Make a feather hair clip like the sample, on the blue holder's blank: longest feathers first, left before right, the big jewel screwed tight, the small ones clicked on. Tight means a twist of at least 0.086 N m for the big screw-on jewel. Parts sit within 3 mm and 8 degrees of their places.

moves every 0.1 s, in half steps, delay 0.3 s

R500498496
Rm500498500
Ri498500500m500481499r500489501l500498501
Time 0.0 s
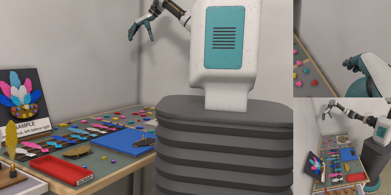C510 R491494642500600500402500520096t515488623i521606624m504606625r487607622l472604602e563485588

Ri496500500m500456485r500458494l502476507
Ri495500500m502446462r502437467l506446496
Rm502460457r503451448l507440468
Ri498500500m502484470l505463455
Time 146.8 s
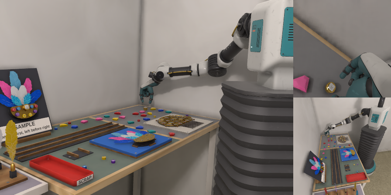C510 R502586683500600499419501559022t515521625i516573626m506543574r490540566l478539560e588525625

hold
hold
hold
hold
R504494497
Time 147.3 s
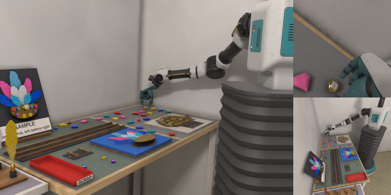C510 R502588683500600500419500559022t515521625i516573626m506543574r490540566l478539560e588525624

hold
R504494497
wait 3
R496508498
R490520497
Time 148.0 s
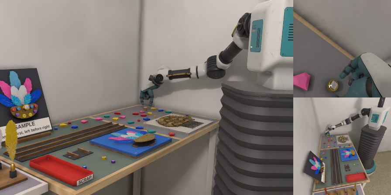C510 R502588683500600500419500559022t515521625i516573626m506543574r490540566l478539560e588525625

R491526495
R497520496
R502510496
R502500496
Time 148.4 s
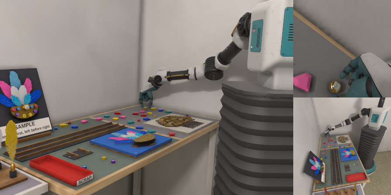C510 R500592683500600500419500559022t515521625i516573626m506543574r490540566l478539560e584527622

hold
hold
Rt500507500i500494500
hold
Rt500507500i500494500
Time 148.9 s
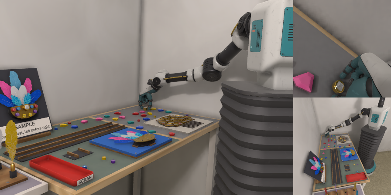C510 R500594683500600500419500559022t515521625i516573626m506543574r490540566l478539560e583528621

Rt500506500i500494500
Rt500505500i500494500
Rt500501499i500497499
Rt500506498i500493498m500500499l500500499
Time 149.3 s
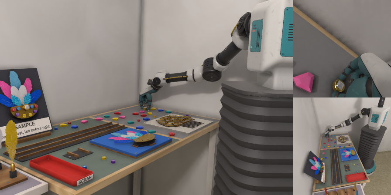C510 R500594683500600500419500559011t515529625i516567626m506543574r490540566l478539560e583528621

Rt501510497i501490497m500500497r500500497l501500497
Rt501513496i502488496
Rm500500497r500500497l501501497
Rt501513497m500500497r500500497l501500497
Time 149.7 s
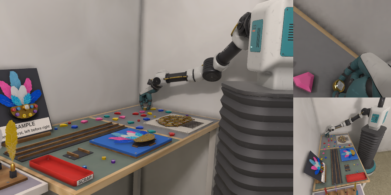C510 R500594683500600500419500559010t515529625i515564626m506544573r490540565l479539559e583528621

Rt501512497m500500497l501500498
Rm500500497r500500497l500500498
hold
R502486496i501489497m500500497r500501497l500500498
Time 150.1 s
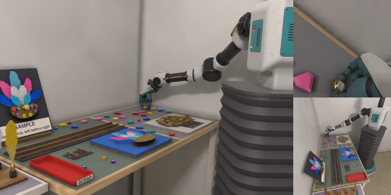C510 R500594683500600500419500559009t515530624i516564625m506544569r490540561l479539555e583528621

R502468496
R503446495m500500497r500501498l500501498
R504426493
R506428469500504500500
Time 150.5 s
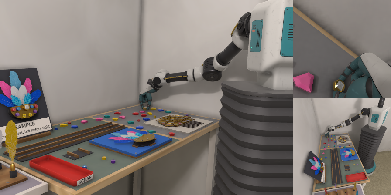C510 R500592683500600500419500559009t515530624i516564625m506544566r490541558l479540553e584527622

R511450431500508500500m500501499r499501499l500501499
R515478399500510500500
R516492388500510500500
R514496387499512502500m500501499r500501499
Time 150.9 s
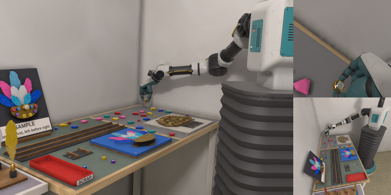C510 R501579677500600500421500561009t515530624i515564625m506544564r490541557l478541551e595521629

R514498387497512501500
R513498389498512499500
R512498388498512499500
R512498388500512500500
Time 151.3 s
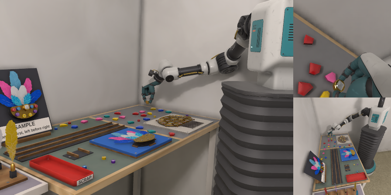C510 R505579654500600501426499567010t515530624i515564625m506545563r490542556l478541551e604521630

R513498386500512500500
R513498389500512500500
R513498389498510499500
R512498390498510499500
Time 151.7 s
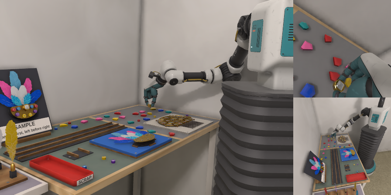C510 R507579631499600501432499573010t515530624i515564625m506545562r490543556l478541551e606537618

R512498390501512498500
R511500397501510498500
R510500412500508500500
R508498440500506500500
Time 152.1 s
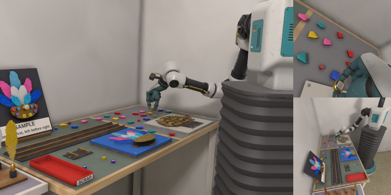C510 R510579609499600500438499579010t515530624i515564625m506545562r490543556l478541551e603555590

R504498472
hold
R500498500498500499500
hold
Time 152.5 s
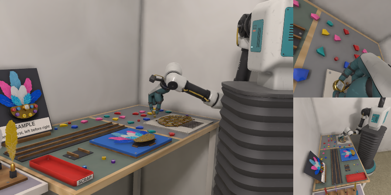C510 R512579595500600501442499582010t515530624i515564625m506545562r490543556l478541551e601560571

hold
hold
hold
R498500499
